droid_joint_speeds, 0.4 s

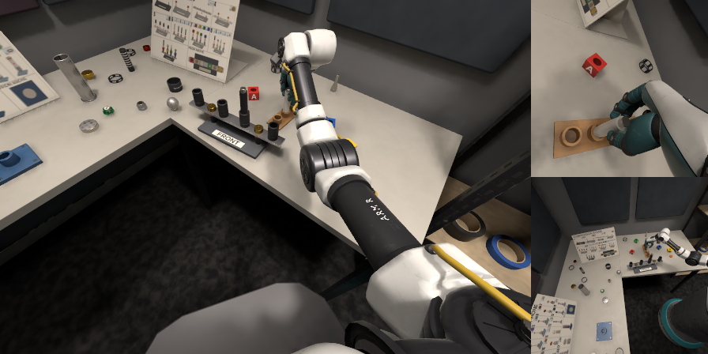R joints 67 10 53 9 -76 -6, 729 -321 95, 0 0 -100, 100 -1 0, 15, tips 15 30 125, 24 61 125, 6 61 125, -10 40 65, -21 40 59. Torso joints 255. Base. Head -18 48. Camera 122 -28 542, 55 -20 -81, -31 -95 3

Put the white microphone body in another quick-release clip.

[0.02, 0.00, 0.00, 0.00, -0.01, 0.00, 1.00, 0.001, 0.012, -0.005, 0.000, -0.012, -0.003, 0.001, -0.009, -0.005, 0.000, 0.000, -0.006, 0.002, 0.003, -0.003, 0.000, 0.000, 0.000, 0.000, 0.00, 0.00]
